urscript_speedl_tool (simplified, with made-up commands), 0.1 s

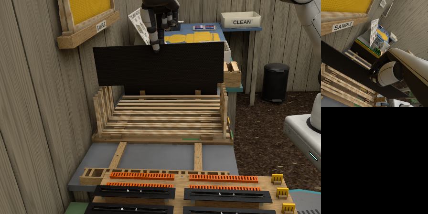R -24 221 958, 5 100 8, 13 -8 99, 0, tips 22 57 176, 34 76 178, 9 77 178, -14 60 80, -31 60 72. Base. Camera 537, -2 42 91, 100 5 0

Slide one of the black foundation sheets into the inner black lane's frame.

speedl(in_tool([-0.003, -0.003, 0.008, 0.00, 0.00, 0.00]), a=5)
rq_move(255)
set_thumb([0.000, 0.000, 0.000])
set_index([0.000, 0.000, 0.000])
set_middle([0.000, 0.000, 0.000])
set_ring([0.000, 0.000, 0.000])
set_little([0.000, 0.000, 0.000])
set_base([0.000, 0.000, 0.00])
